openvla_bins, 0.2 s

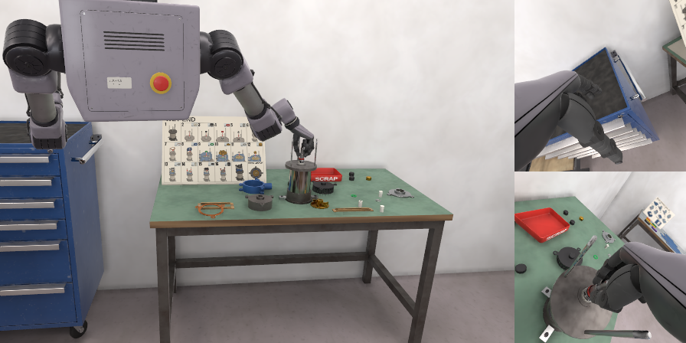R 193 -77 1741, -4 95 31, 96 -5 29, 11, tips 16 32 124, 21 58 125, 5 58 125, -12 43 56, -28 40 51. L -760 -241 1454, -4 95 30, 32 30 -90, 96, tips 15 12 123, 26 -105 124, 5 -106 125, -16 -106 122, -40 -102 103. Base. Camera 653, 4 -95 -30

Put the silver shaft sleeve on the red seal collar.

128 128 128 128 128 128 0 127 122 130 128 130 129 128 130 128 128 128 128 128 128 128 128 128 128 128 128 128 255 128 128 128 128 128 128 128 128 128 128 128 128 128 128 128 128 128 128
